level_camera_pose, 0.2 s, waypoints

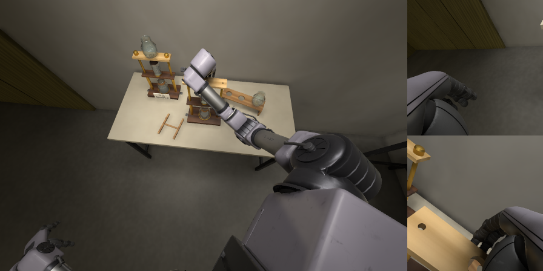R -2 573 549, 0 100 0, 12 0 99, 53, tips 16 12 124, 23 80 125, 5 80 126, -14 80 122, -34 74 109. L -600 737 -144, 0 100 0, 81 0 -59, 96, tips 15 12 123, 26 -105 124, 5 -106 125, -16 -106 122, -40 -102 103. Base. Camera 932, 0 92 39, 100 0 0
R500643387500600500512500599053t500500500i500500500m500500500r500500500l500500500 L350684214500600500581500441096t500500500i500500500m500500500r500500500l500500500 B500500500

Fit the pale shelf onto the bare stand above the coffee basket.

R500644388500600500512500599038t501518497i499491499m500493499r500497500
